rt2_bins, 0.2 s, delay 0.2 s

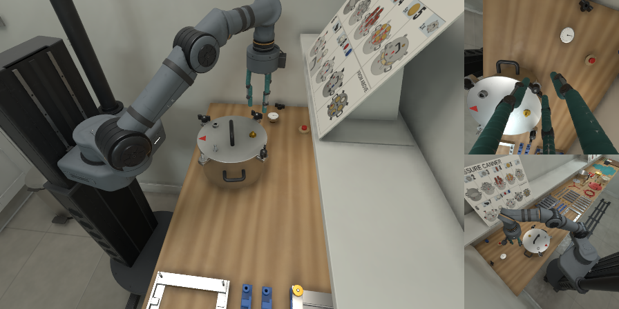R 442 356 186, -1 0 -100, 35 94 -1, 55. Base. Camera 626 -389 712, -26 65 -72, 94 34 -4

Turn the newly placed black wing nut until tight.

0 127 119 128 128 128 128 147 128 128 128
